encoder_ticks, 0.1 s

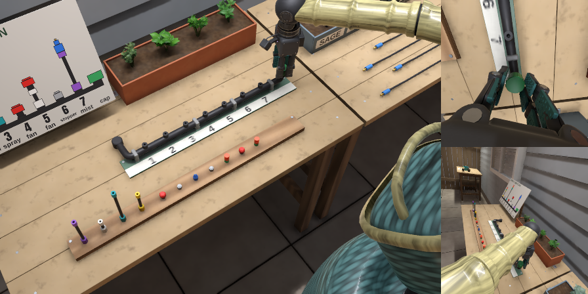R joints 104 44 68 88 100 79 148, 842 -280 78, 0 -1 -100, 95 -30 1, 35. Torso joints 566. Camera -13 351 1159, 51 -25 -82, -44 -90 0
3231,2549,2826,3045,3188,2945,3734,35,566

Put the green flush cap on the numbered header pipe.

3230,2549,2827,3046,3189,2945,3733,43,566
